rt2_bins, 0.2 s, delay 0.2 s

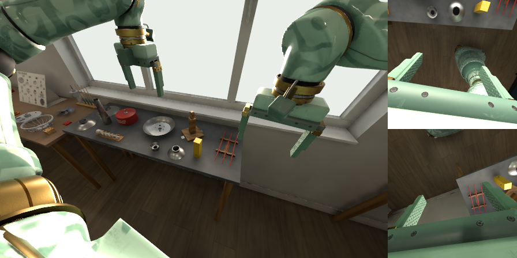R 411 -13 1168, 0 0 -100, 0 100 0, 110. L 416 363 1228, 0 0 -100, 0 -100 0, 110. Base. Camera 137 39 1395, 67 36 -65, 47 -88 0

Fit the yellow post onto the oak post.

0 128 128 128 128 128 128 0 128 128 128 128 128 128 0 146 154 135
